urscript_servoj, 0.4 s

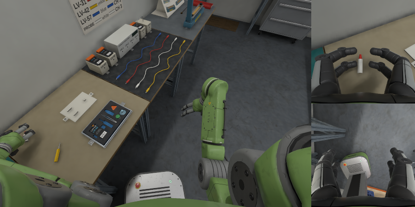R joints 13 -30 67 79 127 142 -143, 430 -267 -3, 9 2 -100, -25 -97 -4, 126, tips 18 -74 147, 18 74 147, -18 74 147, -18 -74 147. L joints 68 -11 30 97 60 -86 76, 398 608 55, 74 36 -57, 44 -90 1, 27, tips 18 22 131, 18 -21 131, -18 -21 131, -18 22 131. Torso joints 626. Base. Camera 101 -6 659, 54 -6 -84, -10 -99 0
servoj([0.2240, -0.5279, 1.1610, 1.3710, 2.2091, 2.4861, -2.5001]) # right
rq_move(0) # right
set_thumb([0.018, -0.074, 0.147]) # right
set_index([0.018, 0.074, 0.147]) # right
set_middle([-0.018, 0.074, 0.147]) # right
set_ring([-0.018, -0.074, 0.147]) # right
servoj([1.1822, -0.2003, 0.5315, 1.6861, 1.0511, -1.4973, 1.3267]) # left
rq_move(201) # left
set_thumb([0.018, 0.022, 0.131]) # left
set_index([0.018, -0.021, 0.131]) # left
set_middle([-0.018, -0.021, 0.131]) # left
set_ring([-0.018, 0.022, 0.131]) # left
set_torso([0.626])
set_base([0.000, 0.000, 0.0000])

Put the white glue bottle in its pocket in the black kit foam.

servoj([0.2234, -0.5278, 1.1606, 1.3712, 2.2083, 2.4860, -2.4997]) # right
servoj([1.1903, -0.1870, 0.5068, 1.6602, 1.0426, -1.4538, 1.2844]) # left
set_middle([-0.018, -0.022, 0.131]) # left
set_base([0.000, 0.000, -0.0004])
